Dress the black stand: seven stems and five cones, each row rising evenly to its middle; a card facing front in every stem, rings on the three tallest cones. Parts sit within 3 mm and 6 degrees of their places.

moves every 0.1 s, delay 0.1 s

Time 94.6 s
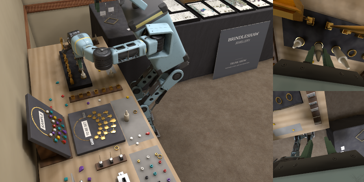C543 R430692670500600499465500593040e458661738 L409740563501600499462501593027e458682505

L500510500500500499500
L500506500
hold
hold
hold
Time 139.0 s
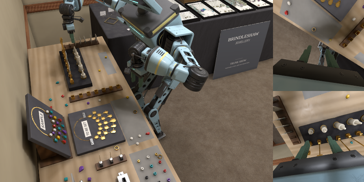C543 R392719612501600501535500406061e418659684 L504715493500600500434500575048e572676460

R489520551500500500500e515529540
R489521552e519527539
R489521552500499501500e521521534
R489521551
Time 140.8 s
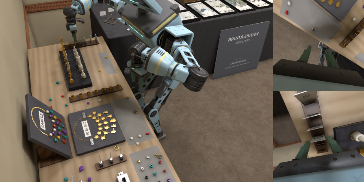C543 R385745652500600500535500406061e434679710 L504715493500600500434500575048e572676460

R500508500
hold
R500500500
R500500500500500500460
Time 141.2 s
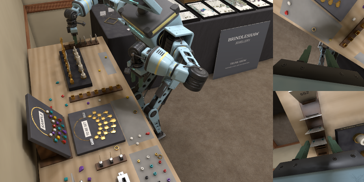C543 R385747652500600500536500407061e434679710 L504715493500600500434500575048e572676460

R500500500500500500460
R500500500500500500460
R500500500500500500490
R500500500500500500490
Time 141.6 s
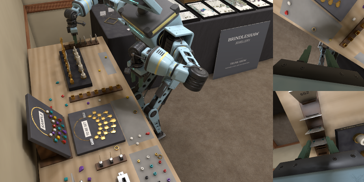C543 R385748652500600500535500407049e434679710 L504715493500600500434500575048e572676460

R500500500500500500490
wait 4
R500487498
R501474494
R504467481
R508466467e486483483
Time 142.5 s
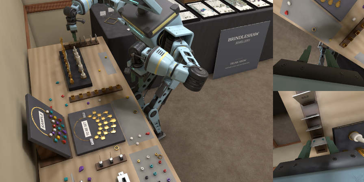C543 R385738648500600499535499406049e433678709 L504715493500600500434500575048e572676460

R510466458
R510468455501500499500
R511470453
R511471453
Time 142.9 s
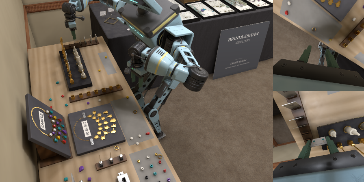C543 R390724629501600501535501406049e424668698 L504715493500600500434500575048e572676460

R511472451e483475465
R511474451e485474462
R511475451500500499500e487475460
R512475450
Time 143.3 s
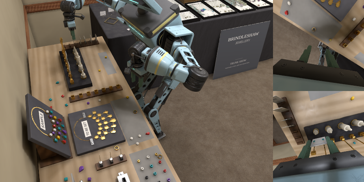C543 R394713608501600501535500406049e417658681 L504715493500600500434500575048e572676460

R511475450
R511476451
R511475450
R510476450
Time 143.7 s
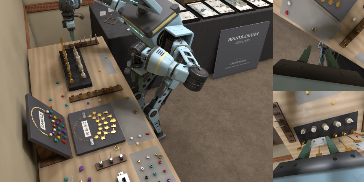C543 R399702586501600501535500406049e414650661 L504715493500600500434500575048e572676460

R505476450500500499500e503484450
R497476452
R484477460
R476482470
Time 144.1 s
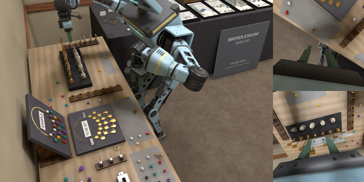C543 R398692566503600501535500406049e416645640 L504715493500600500434500575048e572676460

R478495483
R485507492
R492511498
R497509500
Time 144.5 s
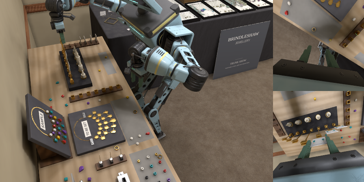C543 R391692561503600501535500406049e417647632 L504715493500600500434500575048e572676460

R500506500
R500503500
hold
hold
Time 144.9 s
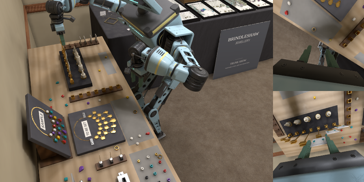C543 R391694561502600501535500406049e416647633 L504715493500600500434500575048e572676460

hold
R500502500
R500504500
R500505500
R500506499501499500500
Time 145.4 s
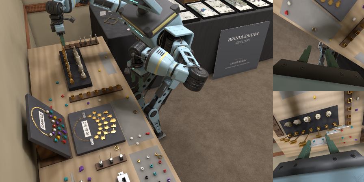C543 R391695561502600501535500406049e416648633 L504715493500600500434500575048e572676460

R500506499
R500506500
R500506500
R500506500
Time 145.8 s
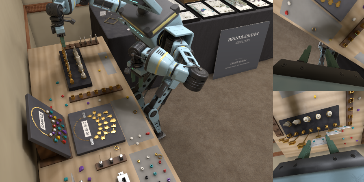C543 R391698561502600502536501407049e416649632 L504715493500600500434500575048e572676460

R500505500
R500505500
hold
hold
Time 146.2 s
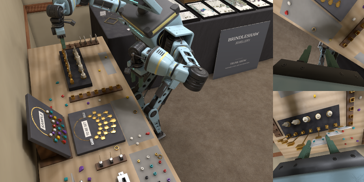C543 R391699561502600502536501407049e415650633 L504715493500600500434500575048e572676460

R500501500500500500512
R500499501
R500488501
R500476503
R501472511
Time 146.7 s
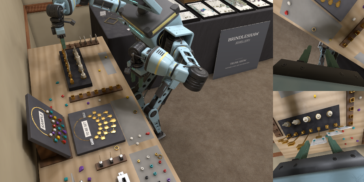C543 R391696561502600502536501407061e416648633 L504715493500600500434500575048e572676460

R502477523
R501489537e499492537
R501503547e498498549
R501514550500500500500
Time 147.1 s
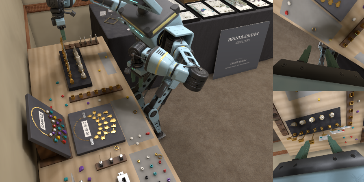C543 R392689573502600501536501407061e416645648 L504715493500600500434500575048e572676460

R502520549
R502524547500500500500
R502527546
R501528545500500500500
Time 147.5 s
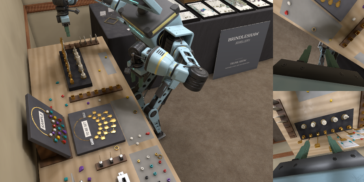C543 R392696592502600501536500407061e415649664 L504715493500600500434500575048e572676460

R501528545
R501528546500500500500e511520543
R501528546e514519541
R502528545
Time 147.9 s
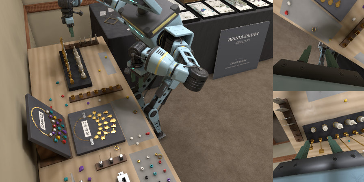C543 R393709611501600501536500407061e418658684 L504715493500600500434500575048e572676460

R502527545500500501500
R501527545
R501528545
R501528545
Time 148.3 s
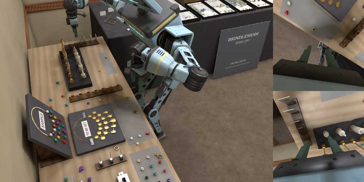C543 R394722634500600500536500407061e429671704 L504715493500600500434500575048e572676460

R501527545500501500500
R502525541
R501523535500500500500
R500520521
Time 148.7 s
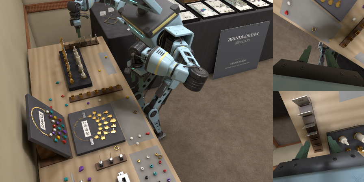C543 R394733652501600500536500407061e440681716 L504715493500600500434500575048e572676460

R500517509
R500512501
R500507500
hold
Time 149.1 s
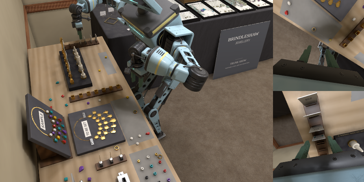C543 R394740656501600500536500407061e441683717 L504715493500600500434500575048e572676460

R500501500
hold
hold
R500508500
R500516500500501500500
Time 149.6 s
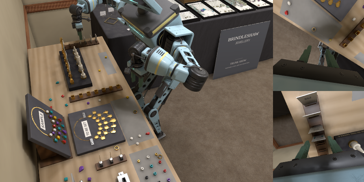C543 R394740656501600500536500407061e441683717 L504715493500600500434500575048e572676460

R500518500
R500514500
R500508500
hold
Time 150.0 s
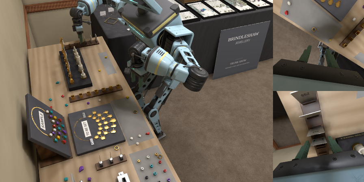C543 R394747656501600500535500406061e441683716 L504715493500600500434500575048e572676460

hold
R500500499500500500460
R500500500500500500460
R500500500500500500460
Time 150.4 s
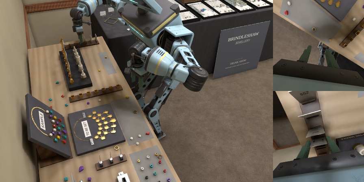C543 R394748656501600500535500406050e441683716 L504715493500600500434500575048e572676460

R500500500500500500490
R500500500500500500490
R500500500500500500490
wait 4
R499487499
R497475496
R491468485
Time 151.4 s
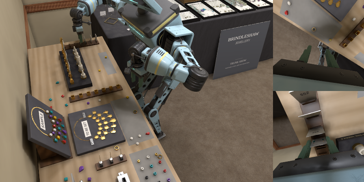C543 R394746656501600500535500406049e441683716 L504715493500600500434500575048e572676460

R484467475e476481480
R479466467e470474472 Le501497499
R478467464501500499500e471472468
R478468464e473474466
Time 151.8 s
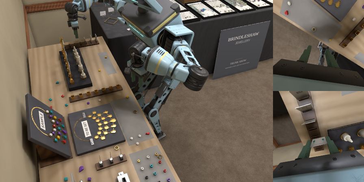C543 R387730644501600500535500406049e429672705 L504715493500600500434500575048e572676460

R478467465e476475464
R477466464
R478469464500499500500
R479474466
